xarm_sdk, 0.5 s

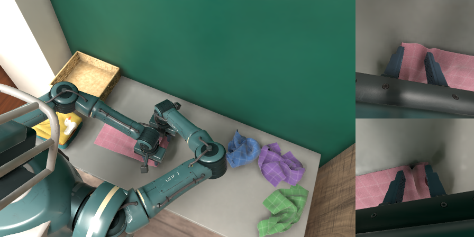R 464 -187 802, -4 0 -100, 2 -100 0, 37. L 344 -186 814, 0 0 -100, 0 100 0, 38. Base. Camera -14 -397 1911, 46 15 -88, 39 -92 5
right.set_servo_cartesian([464.2, -187.5, 802.4, 179.8, 2.0, 1.1])
right.set_gripper_position(283)
left.set_servo_cartesian([343.7, -186.2, 814.4, -179.7, 0.2, -179.9])
left.set_gripper_position(292)
base.move(0.0, 0.0, 0.0)

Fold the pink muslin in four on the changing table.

right.set_servo_cartesian([466.2, -188.3, 791.0, 179.8, 2.2, 1.1])
right.set_gripper_position(306)
left.set_servo_cartesian([341.1, -189.1, 792.3, -179.8, 0.2, -179.9])
base.move(0.0, -0.1, 0.0)
